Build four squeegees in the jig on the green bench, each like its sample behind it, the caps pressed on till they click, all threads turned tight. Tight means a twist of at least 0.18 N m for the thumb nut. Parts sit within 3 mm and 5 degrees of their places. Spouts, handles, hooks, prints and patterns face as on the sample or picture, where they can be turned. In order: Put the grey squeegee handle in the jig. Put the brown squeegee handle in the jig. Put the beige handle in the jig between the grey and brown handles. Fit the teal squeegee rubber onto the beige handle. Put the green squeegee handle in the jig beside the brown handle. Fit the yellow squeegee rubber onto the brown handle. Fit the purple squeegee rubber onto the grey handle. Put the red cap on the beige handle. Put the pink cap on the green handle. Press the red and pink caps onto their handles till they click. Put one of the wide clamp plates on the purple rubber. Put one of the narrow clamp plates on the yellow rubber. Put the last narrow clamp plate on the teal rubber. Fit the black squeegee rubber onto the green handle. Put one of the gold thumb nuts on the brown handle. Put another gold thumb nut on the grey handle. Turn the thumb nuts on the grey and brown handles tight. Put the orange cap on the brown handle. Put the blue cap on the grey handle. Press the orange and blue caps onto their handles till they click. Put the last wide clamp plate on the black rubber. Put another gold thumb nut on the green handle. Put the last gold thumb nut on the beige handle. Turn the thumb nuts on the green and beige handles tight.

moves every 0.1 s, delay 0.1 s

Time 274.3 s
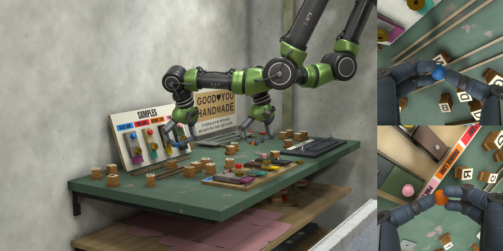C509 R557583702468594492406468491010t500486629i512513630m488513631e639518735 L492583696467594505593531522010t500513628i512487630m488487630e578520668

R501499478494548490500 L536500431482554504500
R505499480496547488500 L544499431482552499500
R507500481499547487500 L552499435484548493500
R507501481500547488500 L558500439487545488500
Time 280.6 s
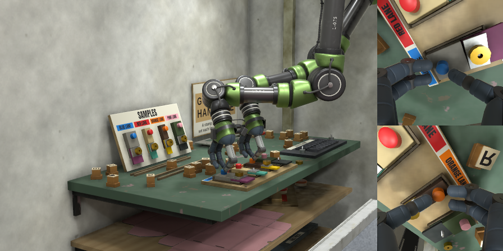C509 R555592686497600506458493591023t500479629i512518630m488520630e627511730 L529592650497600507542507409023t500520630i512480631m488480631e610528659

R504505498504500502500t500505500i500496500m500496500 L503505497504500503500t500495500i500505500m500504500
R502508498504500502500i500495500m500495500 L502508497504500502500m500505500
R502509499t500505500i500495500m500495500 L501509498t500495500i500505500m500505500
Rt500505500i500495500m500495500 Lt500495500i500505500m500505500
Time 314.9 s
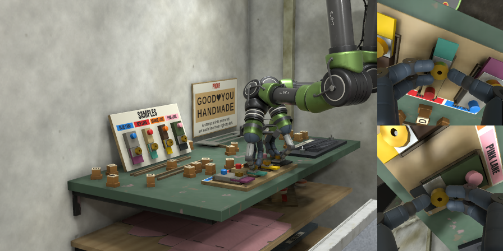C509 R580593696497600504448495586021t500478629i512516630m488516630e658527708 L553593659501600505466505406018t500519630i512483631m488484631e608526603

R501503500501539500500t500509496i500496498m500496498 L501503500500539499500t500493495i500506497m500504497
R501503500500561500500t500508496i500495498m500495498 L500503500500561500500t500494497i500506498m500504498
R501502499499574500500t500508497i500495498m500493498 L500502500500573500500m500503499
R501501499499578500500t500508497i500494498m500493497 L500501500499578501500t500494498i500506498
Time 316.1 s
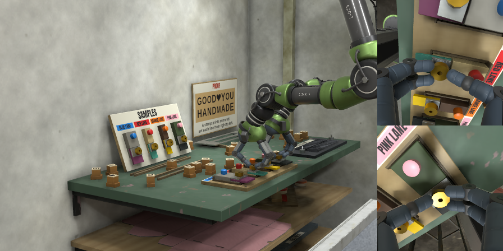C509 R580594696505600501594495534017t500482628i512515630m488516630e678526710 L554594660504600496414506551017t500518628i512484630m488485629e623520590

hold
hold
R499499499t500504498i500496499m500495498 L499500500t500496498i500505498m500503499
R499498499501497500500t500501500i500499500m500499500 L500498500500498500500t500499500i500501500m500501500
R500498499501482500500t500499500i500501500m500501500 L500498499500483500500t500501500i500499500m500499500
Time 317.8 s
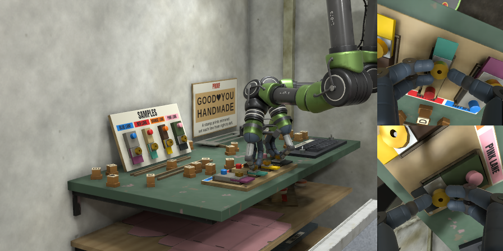C509 R579593696497600504449495586020t500480630i512516630m488517631e658527708 L553593659501600505466505406018t500518630i512483631m488484631e608525603

R501502500500529500500t500508496i500497498m500497498 L501502501500529500500t500493495i500506497m500505497
R500503500500553500500t500504498i500498500m500498500 L501503501500553500500t500491495i500507496m500506497
R500502500500570500500t500504498m500497499 L501502500500570500500t500493496i500506497m500504498
R501501500500577500500t500505498i500498500m500496499 L501502500499577500500i500507497m500504498
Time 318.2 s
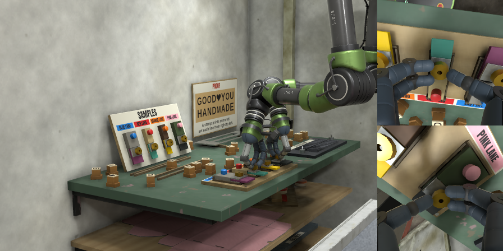C509 R579594696499600506480494598017t500482628i512515629m488517630e661527708 L554594660503600504437506423016t500517628i512483630m488485629e609525601

R501501499499580501500i500497499m500495498 L501502500499579500500
R501500499499578501500t500506497i500496498m500494497 L500502499499578501500t500493497
R501500499499572502500t500507497m500493497 L500501499500572501500
R500500499499565502500 L500501499501565501500
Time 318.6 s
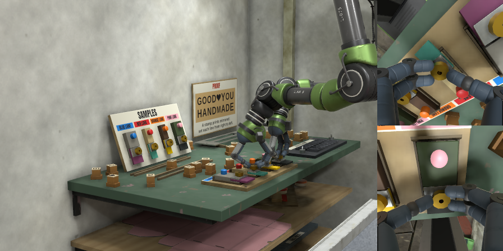C509 R580594697505600505562493578016t500483628i512515630m488517630e672527708 L554594660507600499400507498016t500517628i512483630m488485629e616522592

R500499499499552502500t500504499i500497499m500496499 L500500499501552502500t500496498i500504498m500503499
R500498498499533502500t500501500i500499500m500499500 L499499500501533502500t500499500i500501500m500501500
R500497498500508502500t500498500i500501500m500501500 L499498499501509502500t500501500i500499500m500499500
R500497498500481501500t500497500i500503500m500503500 L499498499501482501500t500503500i500497500m500497500
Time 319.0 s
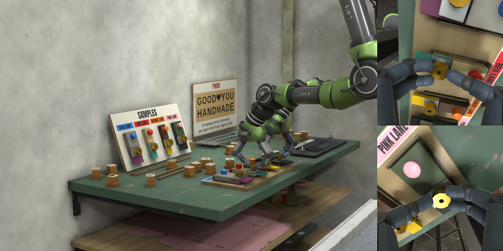C509 R580594697505600501593494536017t500482628i512515630m488518630e678526710 L554594660505600496413506549017t500518628i512483630m488485629e623520590

R500498499501461501500 L500498499501461501500i500498500
R500499499500445500500 L500499500501445500500
R500499499500434500500 L500499500500433501500
R500499499499426500500 L500499500500426501500
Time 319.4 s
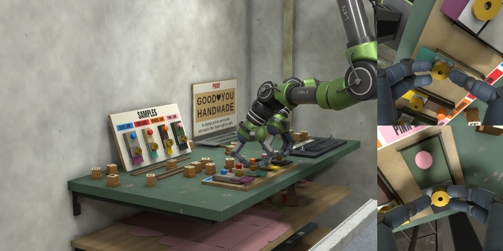C509 R580593696504600505570494571023t500479628i512518630m488520630e676526709 L554593659506600499401506510022t500521628i512481630m488482629e619520590

R500499500499422501500i500502500 L499499500500422502500
R500499500499420500500 L499499500500420502500
R500499500499420500500t500499501i500500501 L500499500499420501500t500502501m500499501
R501499499499436499500i500496500m500495500 L501499500499436500500i500504500m500503501
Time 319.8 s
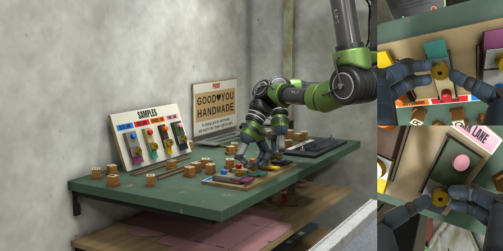C509 R580593696499600506491494599024t500479628i512519630m488521630e666527708 L554593659503600505428506430023t500521628i512481630m488482629e612524596

R501500499499460499500i500496500 L501500500499460500500
Ri500496500 Lt500501501i500504500m500504500
Rt500501500i500500501m500501500 Lt500499500i500499500m500500499
R501501500500514500500t500505498i500498499m500498499 L501501500500514499500t500495498i500502499m500501499
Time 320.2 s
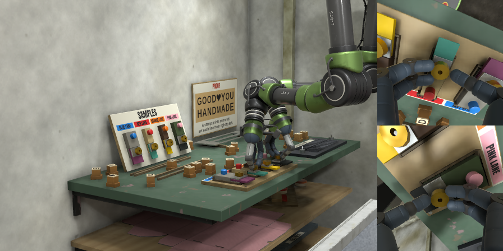C509 R580593696497600504448495585021t500478629i512516630m488516630e658527708 L554593659501600505466505406022t500523629i512484630m488485630e608526603

R501502500500539500500t500509496i500495498m500495498 L501502500500539499500t500492496i500504498m500504498
R501503500500562500500t500507497i500496498m500496498 L500502500500561499500t500491496i500506498m500505498
R501502499500574500500m500496498 L500501500500574500500i500506497
R501501499500579500500t500506497i500497498m500495498 L501501500500578501500i500507497m500505498
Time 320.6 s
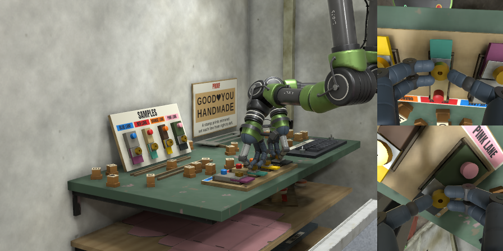C509 R579594696499600506488494599017t500481628i512514630m488516630e662527708 L554594660504600504431506428017t500518627i512484630m488486629e610525600

R501501499499580501500i500496498m500494498 L501501500500580501500i500508497m500506498
R501501499499575501500t500507497i500495498m500494497 L500501500500576501500
R500500499499568502500i500494498m500492497 L500501500500569501500
R500500498499561502500t500507497 L500501500501561502500
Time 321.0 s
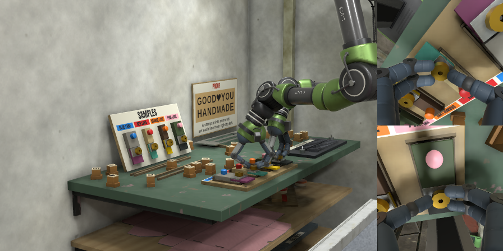C509 R580594697505600505568493573016t500482628i512515629m488517630e673527708 L554594660507600499400507507016t500518627i512484630m488486629e617521592

R499500498499545503500 L499500500501544502500
hold
R499500498500511502500 L499501500501511501500
L499501500
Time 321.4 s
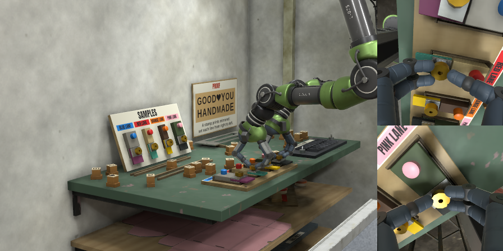C509 R580594697505600502594495535016t500482628i512514630m488517630e678526710 L554594660504600496414506551016t500518627i512484630m488486629e623519590

hold
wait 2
R499499499500500500500t500504498i500496498m500495498 L499499500t500496499i500505498m500504498
R500498499500497500500t500501500i500499500m500499500 L499498500501497500500t500499500i500501500m500501500
R500497498500483500500t500499500i500501500m500501500 L500498499500482500500t500501500i500499500m500499500
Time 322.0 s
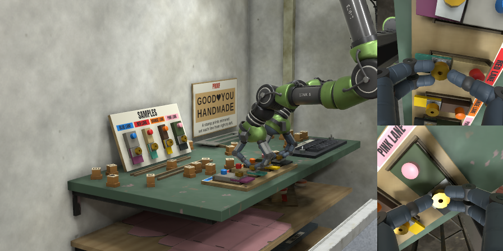C509 R580594697505600502594495533017t500482628i512514630m488517630e678526710 L554594660504600496415505553017t500518627i512484630m488486629e623519590

R500497498500466500500t500497500i500503500m500503500 L500498499500465500500t500503500i500497500m500497500
R500498499500450500500 L500498499500450500500
R500499500500437500500 L500499499501437501500
R500499500500428500500 L500499500501428501500
